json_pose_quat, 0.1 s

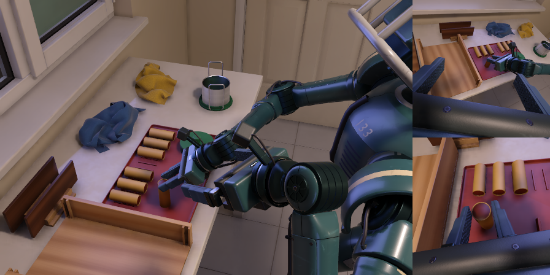R 553 32 890, 75 18 -64, 24 -97 1, 32. L 347 259 1188, 75 -44 -50, -49 -87 4, 110. Base. Camera 202 749 1669, 25 -74 -62, -95 -32 0
{"right": {"position": [0.553, 0.032, 0.890], "rotation": [0.048, -0.898, -0.112, -0.423], "gripper": 0.032}, "left": {"position": [0.347, 0.259, 1.188], "rotation": [0.142, 0.840, -0.208, 0.481], "gripper": 0.110}, "base": [0.000, 0.000, 0.000]}

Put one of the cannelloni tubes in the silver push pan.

{"right": {"gripper": 0.020}}
